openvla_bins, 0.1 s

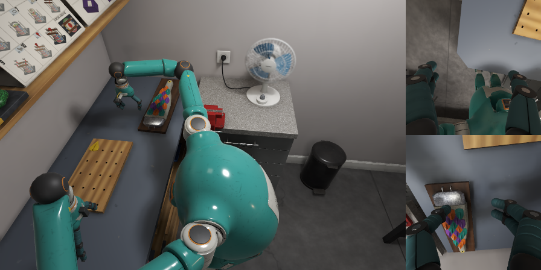R -376 -146 1291, 1 60 80, -99 -12 11, 73, tips 0 -50 145, 12 39 141, -12 40 142. L -341 281 732, 2 69 73, -2 -73 69, 126, tips 0 75 145, 12 -74 147, -12 -74 147. Base. Camera 1002, -2 -69 -73

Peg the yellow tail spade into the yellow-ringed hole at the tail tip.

115 139 123 128 128 128 110 128 130 126 128 125 127 128 125 127 128 128 128 128 128 128 255 128 128 128 128 128 128 128 128 128 128 128 128
